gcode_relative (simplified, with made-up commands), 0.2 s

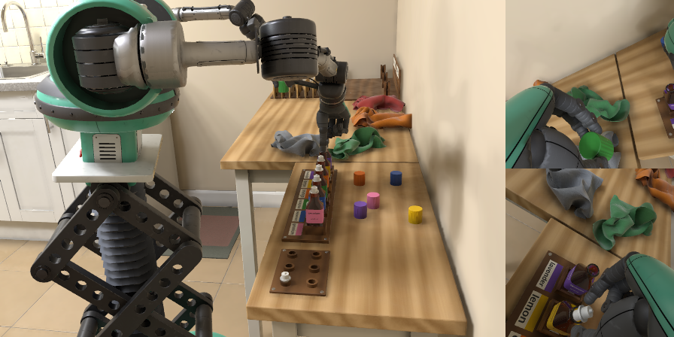R 476 143 113, -13 -9 -99, 36 92 -13, 15, tips 15 26 125, 15 67 126, 7 43 75, -10 40 66, -21 39 60. L 406 330 250, -1 -1 -100, -100 0 1, 22, tips 15 -26 125, 23 -63 126, 7 -64 125, -10 -42 58, -22 -41 52. Camera 199 -1050 524, 7 93 -35, 99 -10 -7

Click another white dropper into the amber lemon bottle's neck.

T1 G91 G1 X2.9 Y1.1 Z0.0 A-5.0 B5.5 C0.3 S15.4
T2 G91 G1 X0.0 Y0.0 Z0.0 A0.0 B0.0 C0.0 S7.2
